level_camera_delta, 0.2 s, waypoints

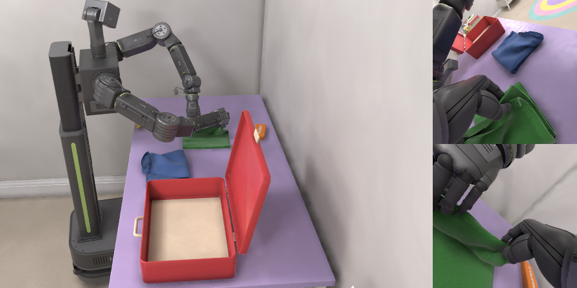R 18 1006 1895, 4 92 40, 7 -40 91, 0, tips 13 41 101, 18 50 106, 2 46 105, -10 40 102, -24 43 92. L -121 1006 1896, -3 99 15, -11 -15 98, 0, tips 13 -38 102, 14 -53 105, 3 -48 105, -11 -45 103, -23 -45 92. Base. Camera 1097, 0 51 86, 100 0 0

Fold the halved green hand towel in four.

R502526474512500499500t503518489i498479491m502492496r500500500l500502500 L500525475510499500500t504477487i503519492m501507497r500500500l500499500 B500500500
